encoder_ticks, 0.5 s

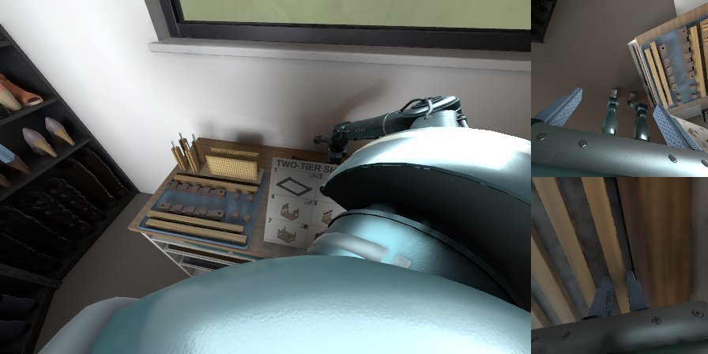R joints 58 81 -97 61 -80 45 -57, 342 -681 44, 11 -14 -98, 59 -79 17, 21. L joints 121 28 -107 73 116 -97 43, 526 169 436, 0 0 -100, 0 -100 0, 110. Torso joints 426. Base. Head -42 47. Camera 89 -54 614, 51 -46 -73, -67 -74 0
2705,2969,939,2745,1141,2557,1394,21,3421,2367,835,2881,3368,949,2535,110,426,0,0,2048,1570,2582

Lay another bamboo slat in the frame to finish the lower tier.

2701,2943,948,2691,1192,2604,1338,0,3420,2366,835,2880,3368,949,2534,110,426,0,0,2048,1570,2582
